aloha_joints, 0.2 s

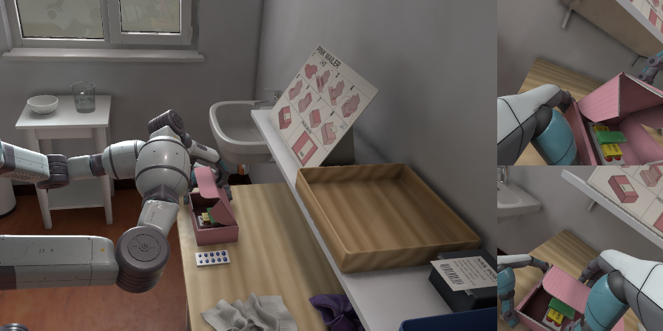R joints 110 1 -72 88 38 -97 73, 763 264 954, 2 1 -100, 100 5 2, 80, tips 21 8 154, 30 109 155, 6 109 155. L joints 53 46 -8 87 96 -56 15, 796 353 815, 2 -85 -53, -100 -2 0, 119, tips 20 23 146, 30 -136 149, 7 -129 154. Torso joints 346. Base. Camera 581 -917 1746, 23 83 -51, 97 -22 8
[0.931, 0.797, -0.143, 1.514, 1.669, -0.986, 0.265, 1.00, 0.020, 0.023, 0.146, 0.030, -0.136, 0.149, 0.007, -0.129, 0.154, 1.928, 0.011, -1.264, 1.529, 0.667, -1.690, 1.266, 0.67, 0.021, 0.008, 0.154, 0.030, 0.109, 0.155, 0.006, 0.109, 0.155, 0.346, 0.000, 0.000, 0.000]

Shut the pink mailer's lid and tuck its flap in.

[0.933, 0.798, -0.147, 1.513, 1.665, -0.987, 0.274, 1.00, 0.020, 0.018, 0.148, 0.030, -0.131, 0.151, 0.006, -0.122, 0.155, 1.902, 0.011, -1.255, 1.561, 0.701, -1.733, 1.281, 0.66, 0.021, 0.008, 0.154, 0.030, 0.107, 0.155, 0.006, 0.107, 0.155, 0.347, 0.000, 0.000, 0.000]
